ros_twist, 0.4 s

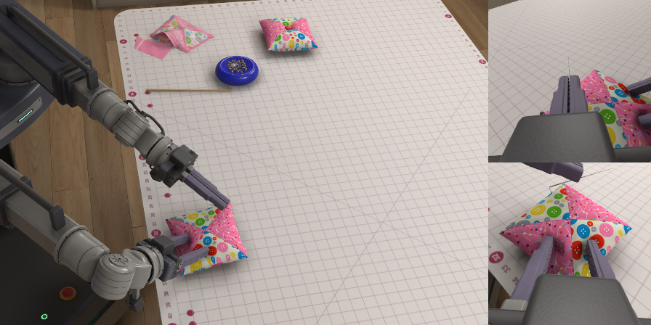R 714 -36 949, 7 87 -49, 100 -8 0, 41. L 718 59 992, 95 -1 -32, -1 -100 0, 0. Camera 1209 -745 2043, -35 62 -70, 84 54 6

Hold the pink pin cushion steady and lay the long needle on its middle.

right_twist: {linear: {x: 0.000, y: 0.000, z: 0.000}, angular: {x: 0.00, y: 0.00, z: 0.00}}
right_gripper: {position: 0.040}
left_twist: {linear: {x: -0.018, y: -0.095, z: -0.038}, angular: {x: 0.01, y: 0.16, z: -0.30}}
left_gripper: {position: 0.004}
